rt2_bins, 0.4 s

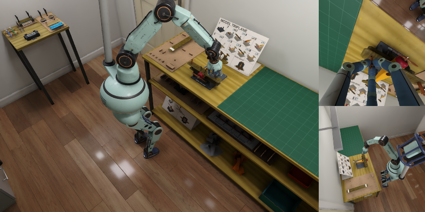R 445 -297 956, 27 4 -96, -22 98 -2, 5, tips 0 -10 147, 9 5 146, -9 6 146. Base. Camera -410 -1110 2016, 30 57 -77, 86 -51 -4

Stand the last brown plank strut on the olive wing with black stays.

0 130 127 123 131 124 123 255 128 128 128 128 128 128 128 128 128 128 128 128
